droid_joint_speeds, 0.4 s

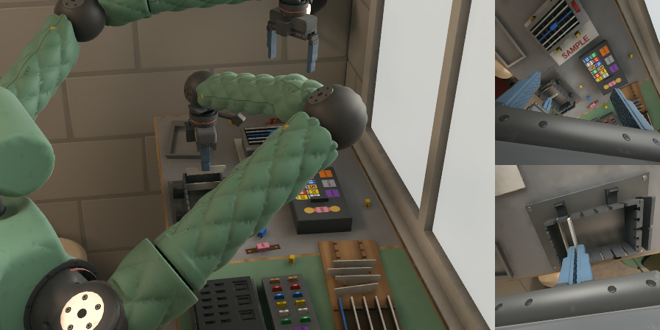R joints 119 15 -113 102 -66 71 -62, 691 113 109, 0 -1 -100, -64 -76 0, 2. L joints 119 17 -104 65 117 -97 46, 916 33 340, 0 0 -100, 0 -100 0, 110. Torso joints 460. Base. Camera -450 -1016 1127, 64 55 -54, 66 -75 1

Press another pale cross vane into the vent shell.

[-0.04, -0.04, -0.02, 0.00, -0.04, -0.04, 0.03, 1.00, 0.00, 0.00, 0.00, 0.00, 0.00, 0.00, 0.00, 0.00, -0.002, 0.000, 0.000, 0.000]
